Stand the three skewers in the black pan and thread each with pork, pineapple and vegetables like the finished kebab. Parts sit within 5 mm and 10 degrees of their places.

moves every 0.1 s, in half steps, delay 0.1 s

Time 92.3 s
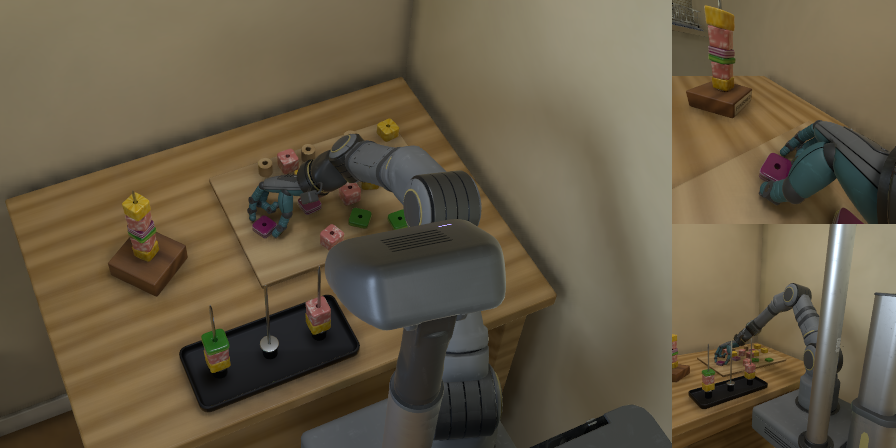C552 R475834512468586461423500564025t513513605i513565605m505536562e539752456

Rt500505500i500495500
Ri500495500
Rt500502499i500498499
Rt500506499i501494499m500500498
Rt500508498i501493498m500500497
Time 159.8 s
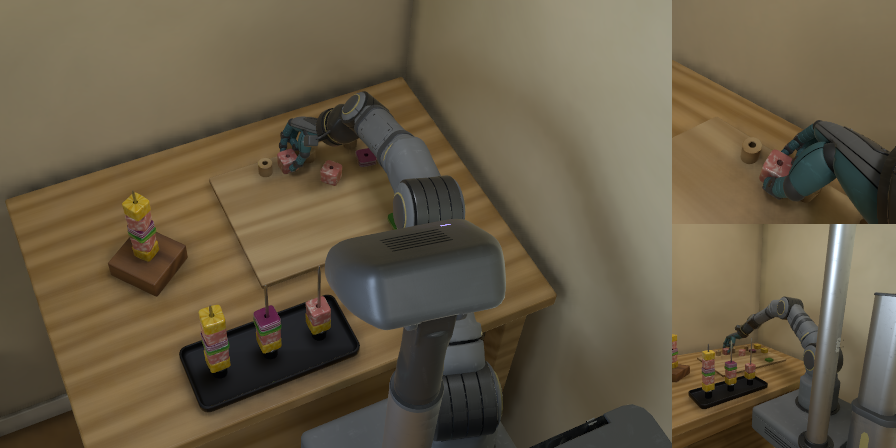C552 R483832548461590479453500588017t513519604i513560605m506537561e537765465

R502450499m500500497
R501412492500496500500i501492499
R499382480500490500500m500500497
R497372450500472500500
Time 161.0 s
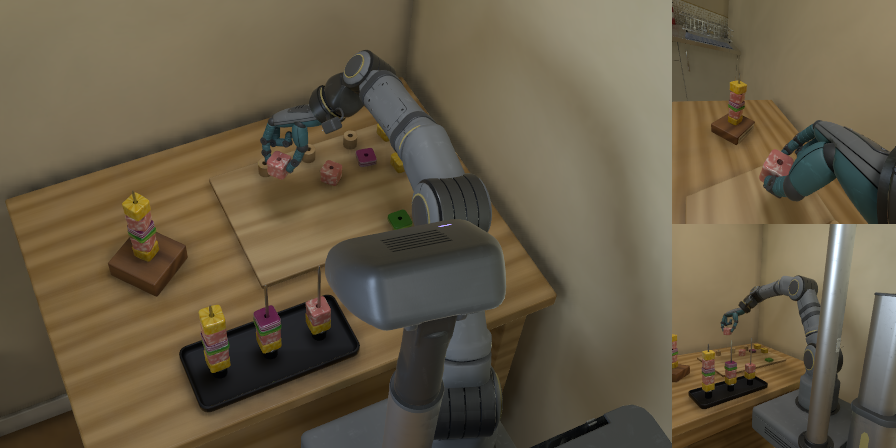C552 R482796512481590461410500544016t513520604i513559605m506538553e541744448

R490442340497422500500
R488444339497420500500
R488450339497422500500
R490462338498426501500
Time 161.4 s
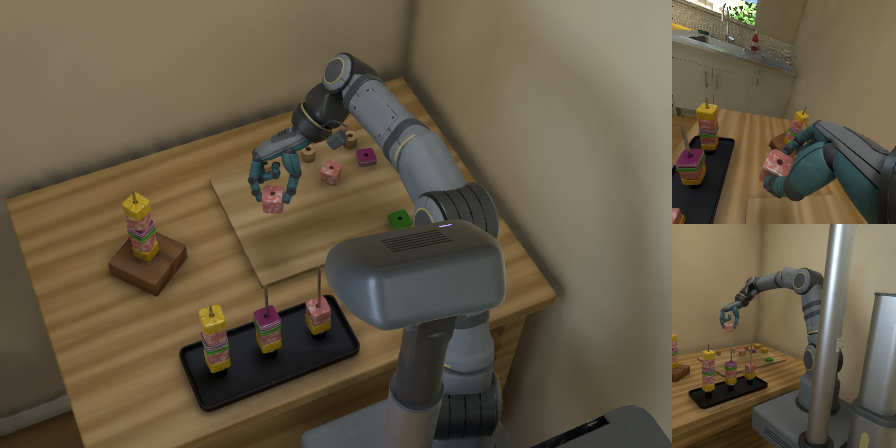C552 R480787486499590457400500502016t513520604i513559605m506538553e541738438

R490476340498432501500
R492490359497448500500
R495500386499466498500
R496502427
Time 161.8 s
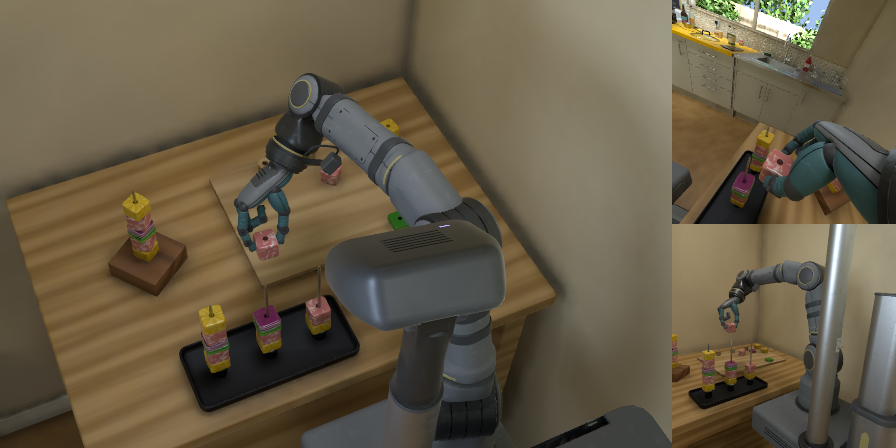C552 R479782460515590459406500465016t513520604i513559605m506538553e540734427

R498502464
hold
hold
hold
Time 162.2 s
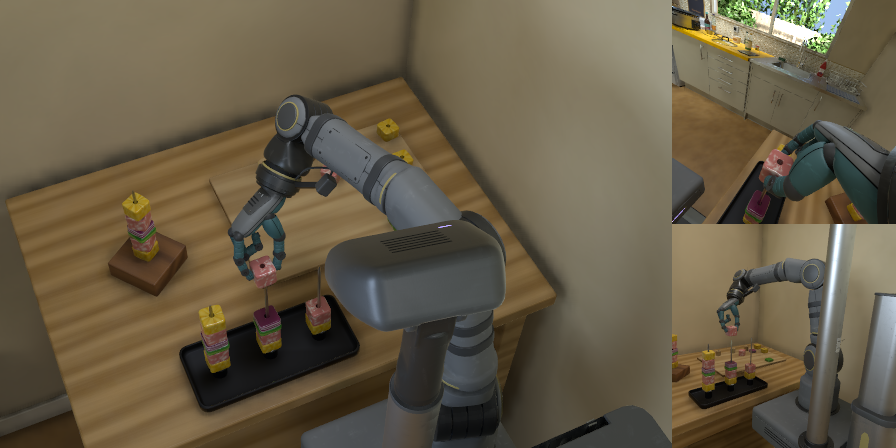C552 R479782451518590460409500458016t513520604i513559605m506538553e541733422

R504512502498508501500
R507522502498514501500
R507532502500514500500
R506534500
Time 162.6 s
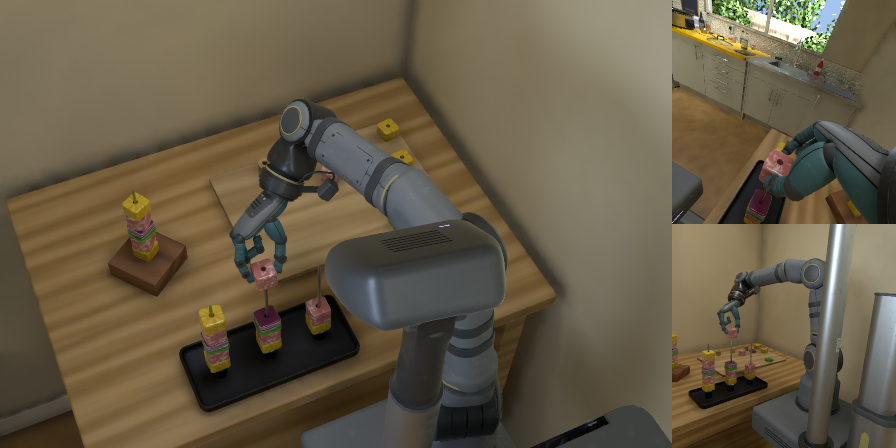C552 R479784451516590459407500462016t513520604i513559605m506538553e541732421

R504542502
R501552502
R501574502
R500592503
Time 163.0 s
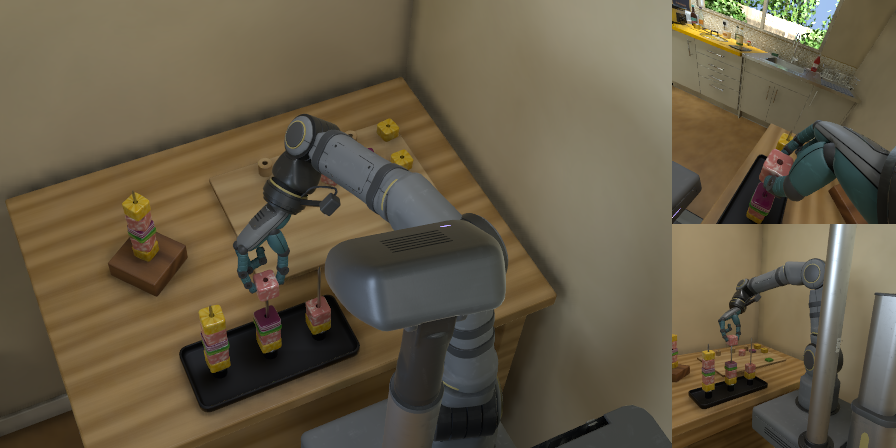C552 R480791451516590459406500465016t513520604i513559605m506538553e541732421

R501590502
R501572502
R500542500
R500520500
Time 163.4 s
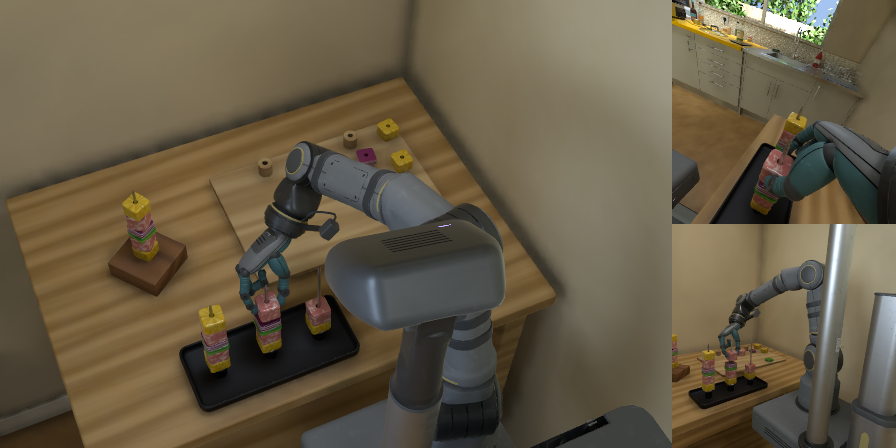C552 R480805451516590459406500465016t513520604i513559605m506538553e540734425

hold
hold
hold
R501500502t500505500i500494499
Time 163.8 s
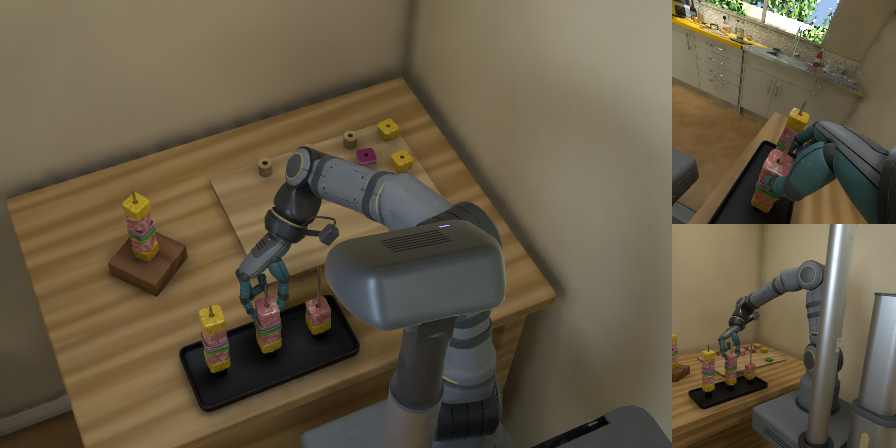C552 R480807451516590459406500465016t513520604i513559605m506538553e540734426

R501502502t500502500i500498500
R501500502t500499500i500501500
R500498506500502500500i500502500
R491490529500506500500t500499500i500502500
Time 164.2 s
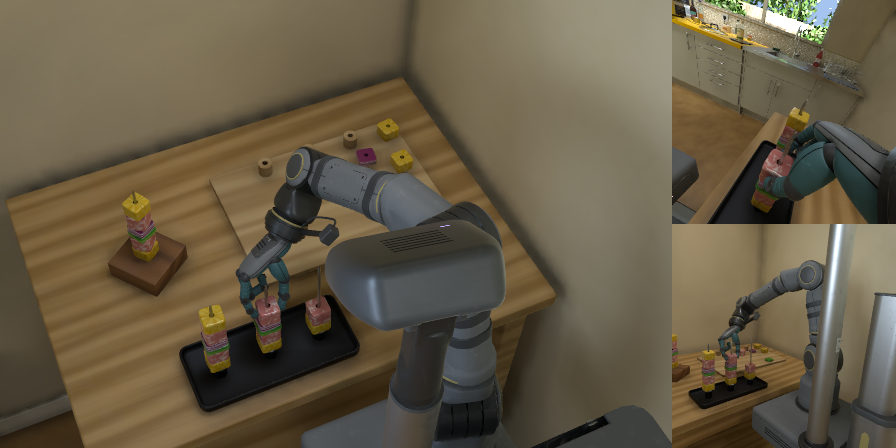C552 R480807451516590459406500465018t513518604i513560606m506538553e540734426

R484478556500514500500t500498500i500502500
R490452580500532500500t500495500i500505500m500500502
R504432594501552502500m500499505
R529436604501570502500m500498506
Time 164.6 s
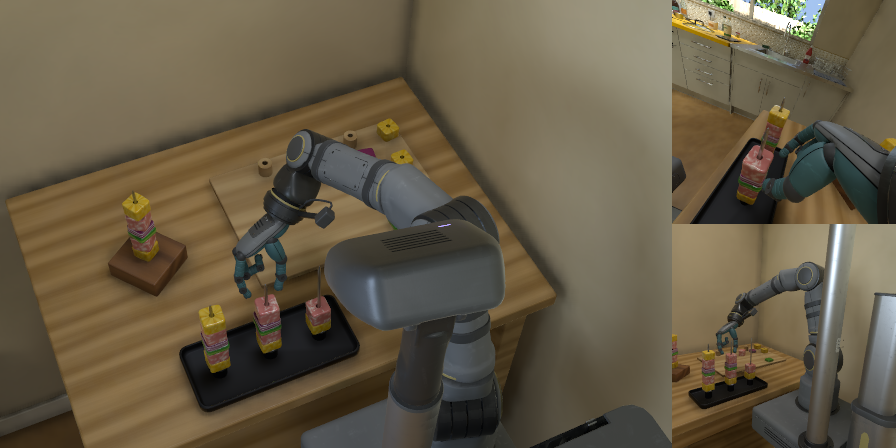C552 R477803460512590458403500475023t513515604i513564606m506538554e540735429

R551456612501580502500m500499506
R566480617503584500500m500500505
R570492619503584500500
R572498618503584500500
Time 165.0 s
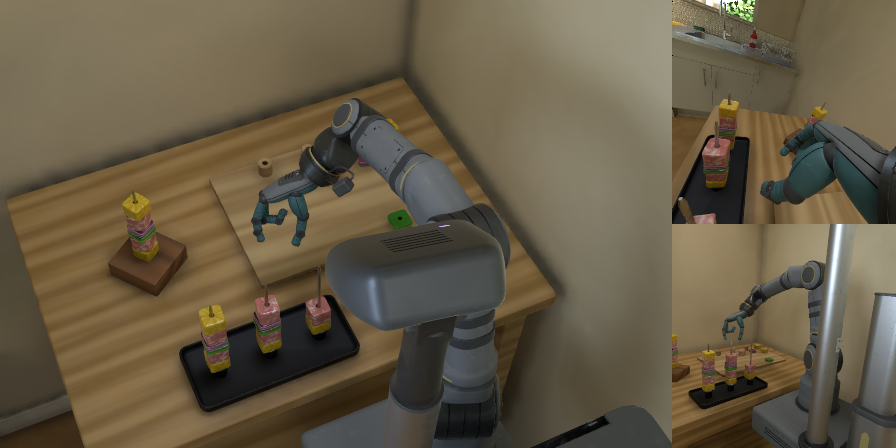C552 R484796478492590458402500518026t512513604i513566606m506536561e543734426

R570500619502586499500
R570500619502586499500
R570500619503586497500
R572500618503584497500
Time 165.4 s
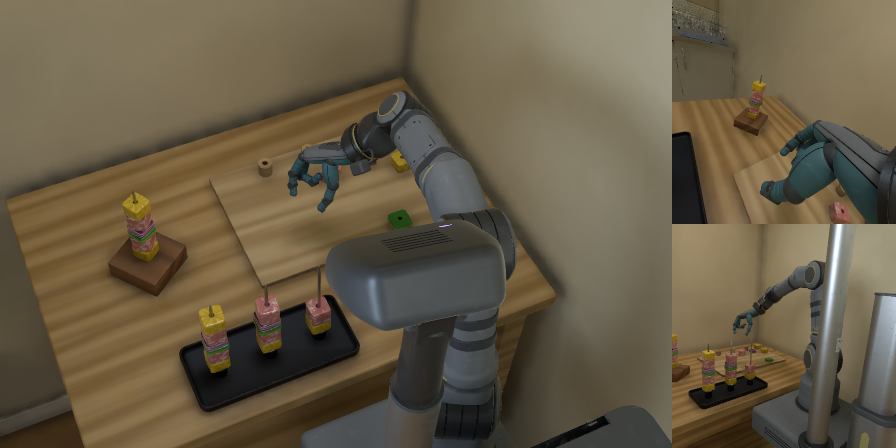C552 R495795497474591467422500562026t513513604i513566606m506536562e545733425

R572500618503586497500
R569500617502586499500
R566500617502586499500
R566500617502586499500
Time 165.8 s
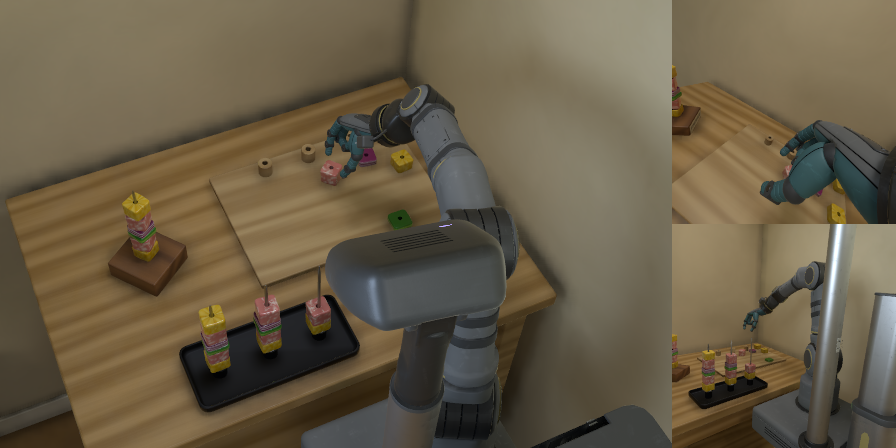C552 R506795517463591483459501591026t513513604i513566606m506536562e546734427

R565498618503586497500
R565500618502586496500
R562500618502584496500
R562504618502584496500
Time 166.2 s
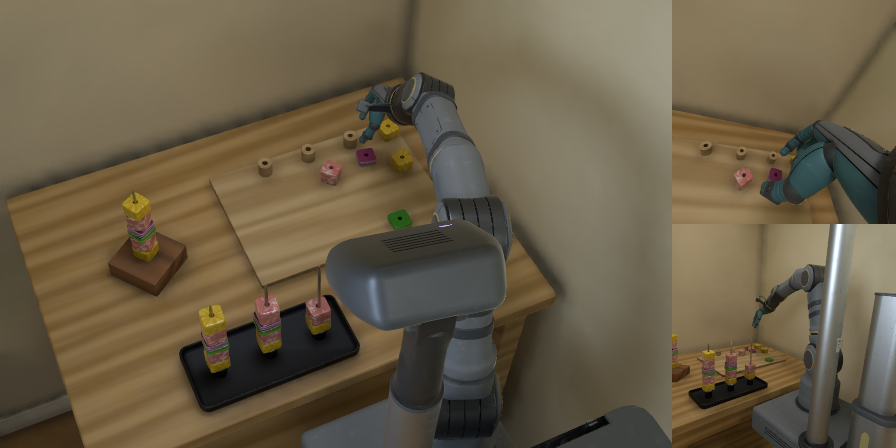C552 R517796536460592501507501600026t513513604i513566606m506536562e545735432

R561512617500586497500
R557532609500586497500
R551558599502586496500
R535594575500582494500
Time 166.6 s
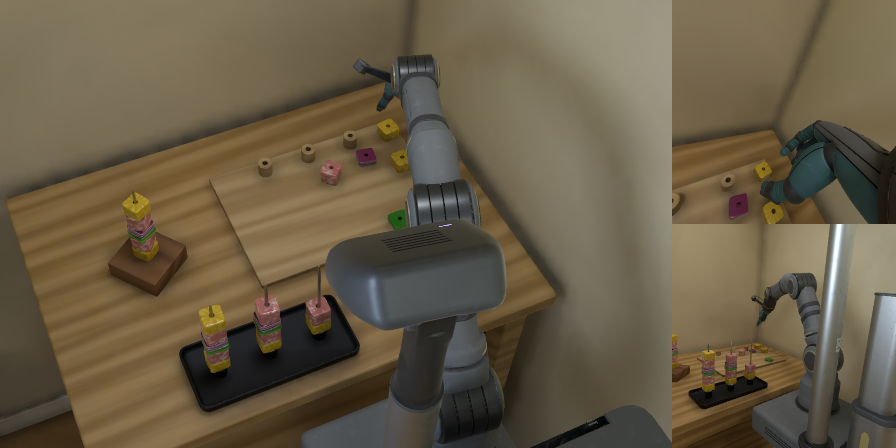C552 R528799555466592518552502585026t513513604i513566606m506536562e538742444

R521622553500574494500
R509626529502554496500
R503610513502534496500
R500572503
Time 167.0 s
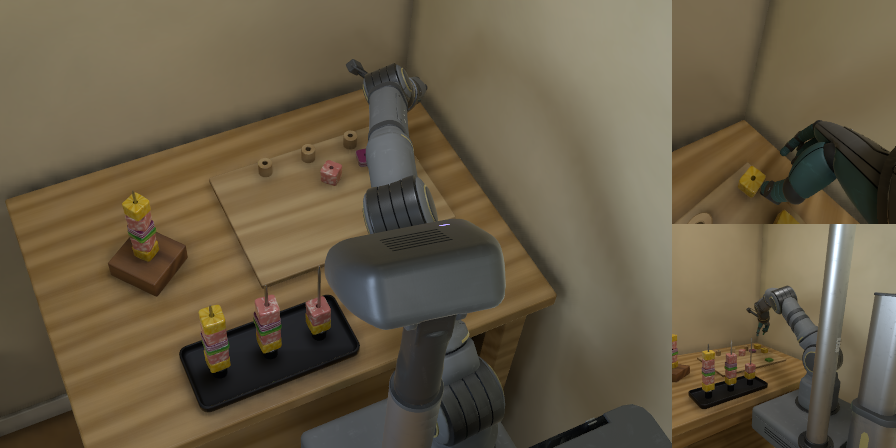C552 R532817564477593529580501559026t513513604i513566606m506536562e526756455

hold
R500514500500502500500
R500504500
hold
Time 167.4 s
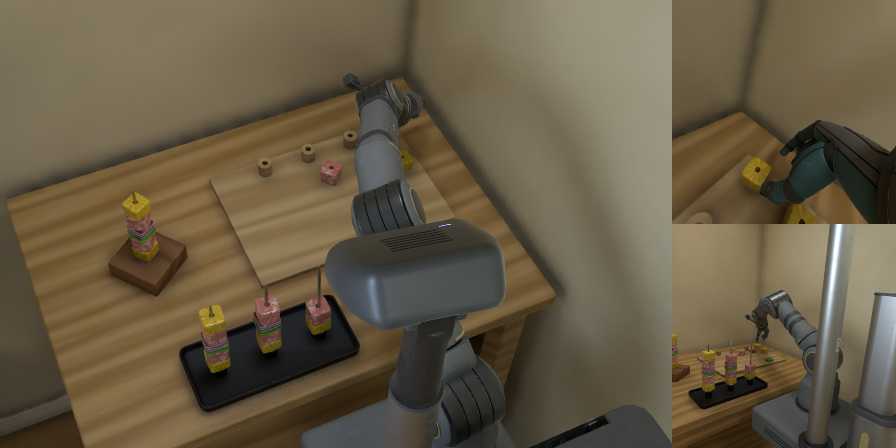C552 R532824565479593531583500556026t513513604i513566606m506536562e522760458

hold
R495506507
R490516516
R485532523
R485542526
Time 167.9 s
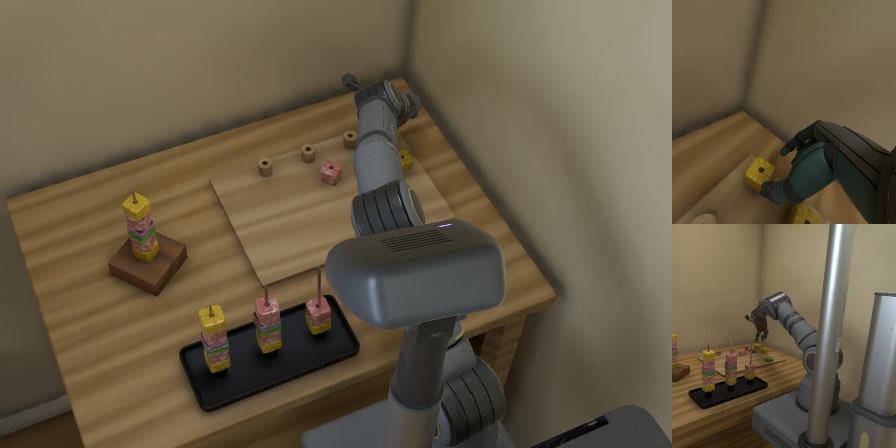C552 R531825566479593531583500556026t513513604i513566606m506536562e522762458

R490546519
R493542511
R498528504
hold
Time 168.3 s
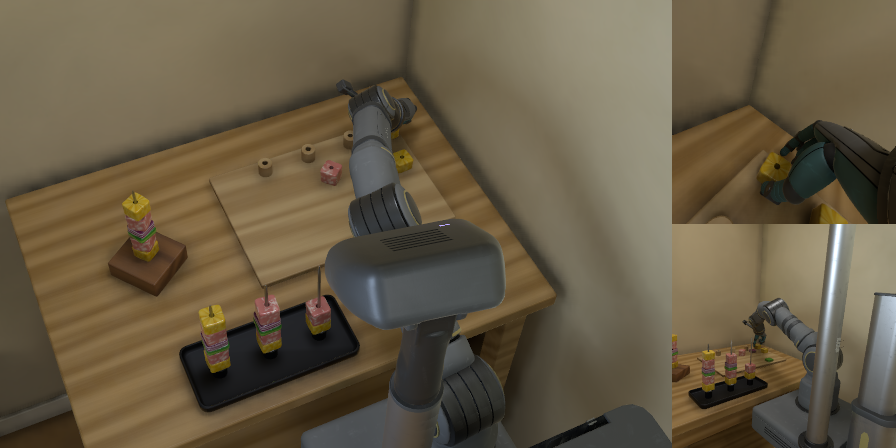C552 R530832569479593531583500556026t513513604i513566606m506536562e522768462

hold
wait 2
Rt500505500i500495500
hold
Rt500505500i500494500
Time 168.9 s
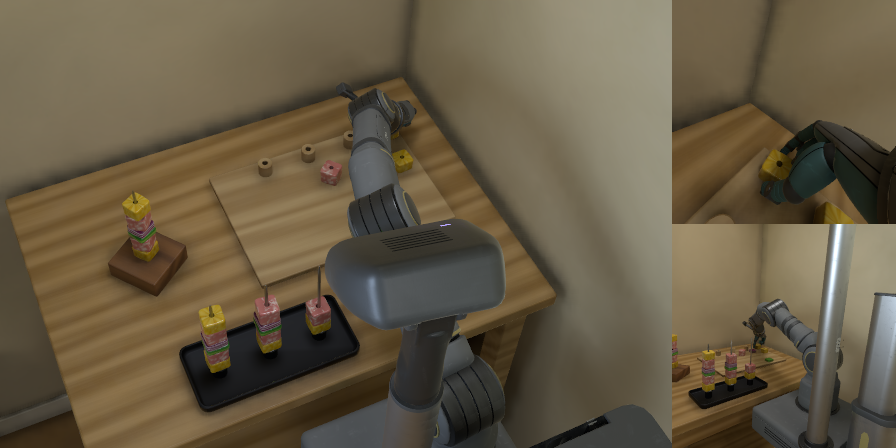C552 R530833569479593531583500556025t513514604i513565606m506536562e521769462

Rt500504500i500494500
Rt500504500i500494500
Rt500503499i500496499
Rt500507499i501493498m500500498
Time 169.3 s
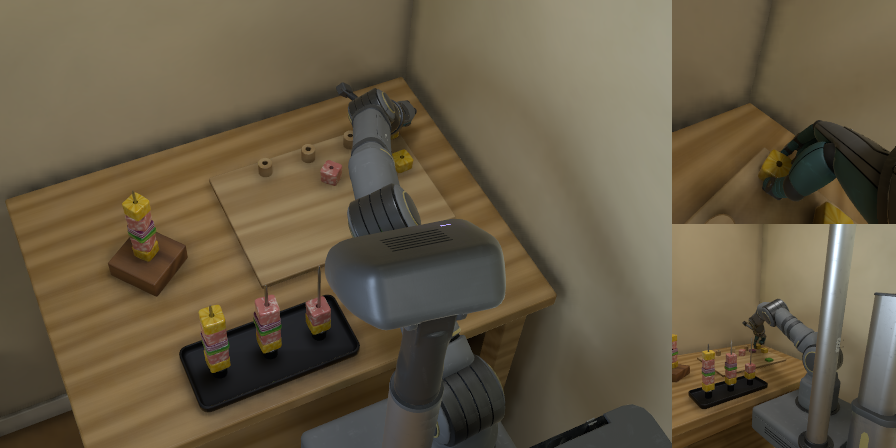C552 R530833569479593531583500556018t513518605i512560606m506536562e521769462

Rt500508498i501492498m500500497
R500488500t501509498i501491498
R500466500m500500497
R500430500
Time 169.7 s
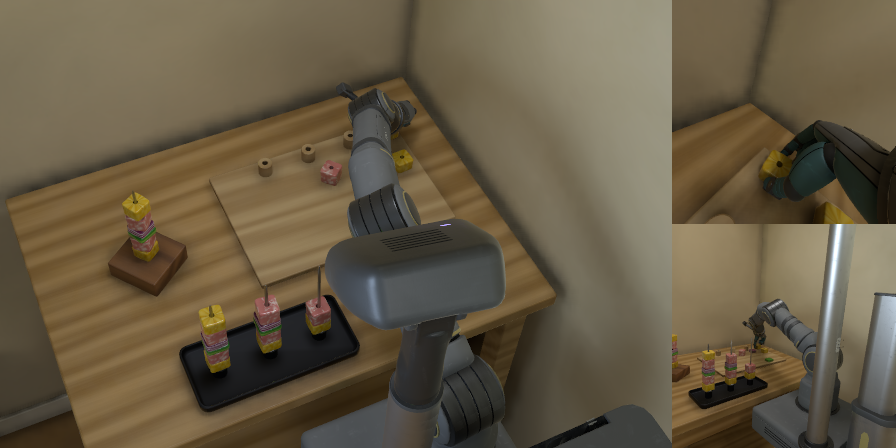C552 R530833569479593531583500556017t512518604i512559605m506536559e522769462

R500394500m500500497
R500362497500490500500
R500344494500474500500
R498342486500454500500m500500498
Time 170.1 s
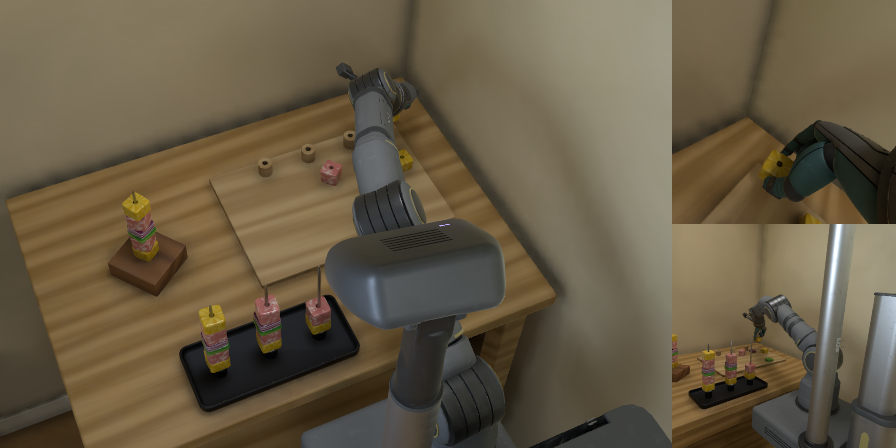C552 R529819569479593531583500556017t513519604i512559605m506537556e523763460

R492354472500436500500
R485372455500426500500
R474392436500420500500m500501498
R467414418500416500500
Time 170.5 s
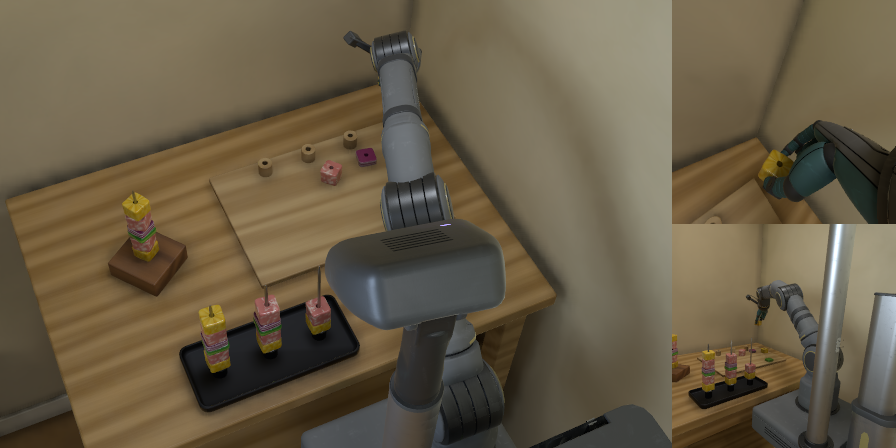C552 R528795565471593523562500579017t513519604i512559605m506537554e533751454

R458434405500414500500
R454456394500414500500
R450474390500416500500
R449490385498416501500
